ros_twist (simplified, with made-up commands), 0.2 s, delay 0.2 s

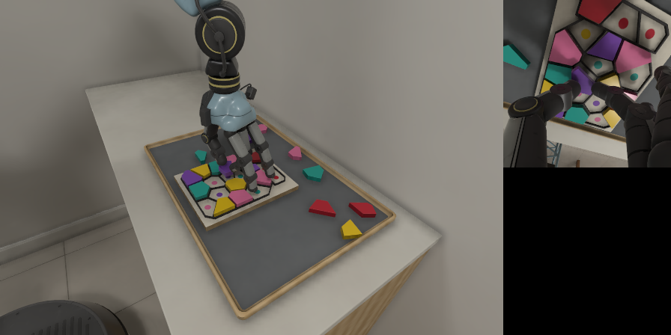R 690 15 75, 0 0 -100, 43 -90 0, 14, tips 0 -21 176, 30 98 175, 0 16 179, -30 94 176. Camera 509 -448 444, 37 70 -62, 89 -45 2

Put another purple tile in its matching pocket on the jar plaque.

twist: {linear: {x: 0.001, y: 0.001, z: -0.036}, angular: {x: 0.00, y: 0.00, z: 0.00}}
gripper: {position: 0.000}
thumb: {thumb_x: 0.000, thumb_y: -0.008, thumb_z: 0.003}
index: {index_x: 0.000, index_y: -0.012, index_z: 0.004}
middle: {middle_x: 0.000, middle_y: 0.013, middle_z: 0.010}
ring: {ring_x: 0.000, ring_y: 0.000, ring_z: 0.000}
